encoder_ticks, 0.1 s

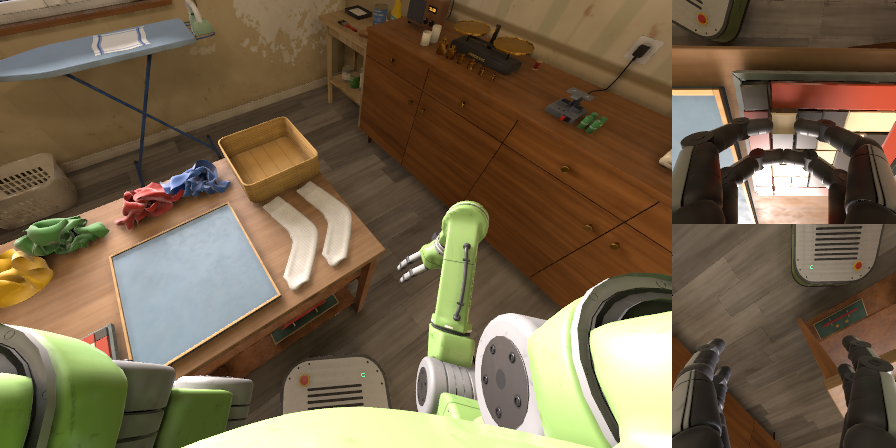R joints 17 -38 63 90 65 -154 -42, 359 -285 71, 0 0 -100, 0 100 0, 126, tips 18 -74 147, 18 74 147, -18 74 147, -18 -74 147. L joints 84 -11 35 91 131 142 -18, 151 572 36, 12 6 -99, -47 88 0, 20, tips 18 17 131, 18 -19 131, -18 -6 131, -18 6 130. Torso joints 689. Base. Camera 101 -4 743, 55 -4 -84, -8 -100 0
2247,1615,2767,3072,2793,292,1570,126,18,-74,147,18,74,147,-18,74,147,-18,-74,147,3000,1918,2448,3083,3542,3667,1838,20,18,17,131,18,-19,131,-18,-6,131,-18,6,130,689,0,0,2048

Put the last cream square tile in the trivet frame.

2247,1615,2767,3072,2793,292,1570,126,18,-74,147,18,74,147,-18,74,147,-18,-74,147,3001,1917,2445,3085,3545,3663,1840,5,18,16,131,18,-18,130,-18,-5,130,-18,5,130,689,0,0,2048
